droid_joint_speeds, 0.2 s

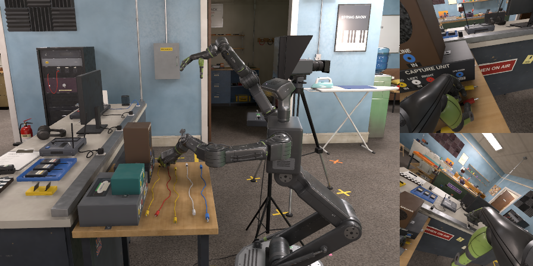R joints 146 9 -90 48 -90 89 -142, 519 -67 1343, 34 0 -94, 94 0 34, 96, tips 15 -12 123, 21 106 124, 4 106 125, -13 107 122, -28 104 102. L joints 90 32 -92 90 52 -58 101, 633 72 854, 18 -47 -86, -93 -36 0, 6, tips 17 -31 107, 18 -63 108, 6 -43 74, -10 -40 66, -21 -39 60. Torso joints 270. Base. Camera 111 1772 1516, 19 -95 -26, -98 -19 -1

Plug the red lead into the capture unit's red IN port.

[0.00, 0.00, 0.00, 0.00, 0.00, 0.00, 0.00, 0.00, 0.000, 0.000, 0.000, 0.000, 0.000, 0.000, 0.000, 0.000, 0.000, 0.000, 0.000, 0.000, 0.000, 0.000, 0.000, -0.09, 0.01, -0.02, 0.01, -0.10, 0.05, 0.05, 0.93, 0.000, 0.000, 0.000, 0.000, 0.000, 0.000, 0.000, 0.000, 0.000, 0.000, 0.000, 0.000, 0.000, 0.000, 0.000, 0.000, 0.000, 0.000, 0.00]
